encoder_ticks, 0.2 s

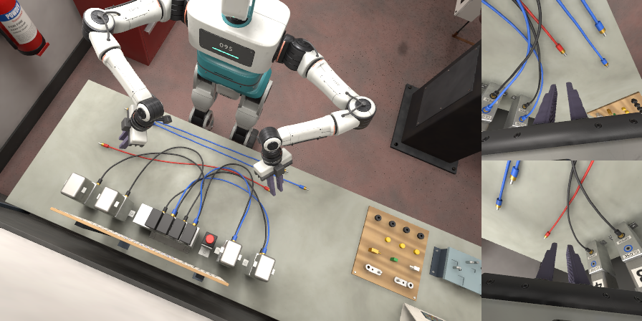R joints 111 25 -110 90 -97 95 -59, 554 -217 153, 26 -43 -86, 86 50 1, 21. L joints 113 57 -113 115 -108 92 -70, 488 361 126, 30 40 -87, -81 59 0, 21. Torso joints 380. Base. Camera 826 212 1241, -33 -1 -94, -37 92 12
3314,2330,796,3073,946,3129,1381,21,3333,2693,764,3354,815,3092,1254,21,380,0,0,2048

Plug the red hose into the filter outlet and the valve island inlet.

3313,2350,771,3026,964,3147,1412,21,3313,2649,768,3333,838,3130,1366,21,381,0,0,2048
